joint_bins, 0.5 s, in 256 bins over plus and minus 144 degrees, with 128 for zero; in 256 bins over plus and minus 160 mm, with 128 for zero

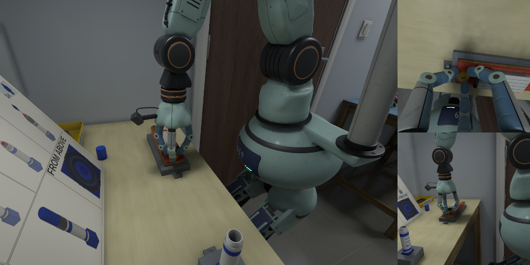R joints -6 14 138 -3 18 114, 289 36 50, -1 0 -100, -25 -97 0, 22, tips 0 -20 147, 17 6 145, -15 12 146. Torso joints 200. Base. Camera 360 469 337, -27 -85 -45, -96 27 7

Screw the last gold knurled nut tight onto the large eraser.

131 123 128 130 133 119 52 128 126 128 130 130 129 126 129 128 128 128 128 128
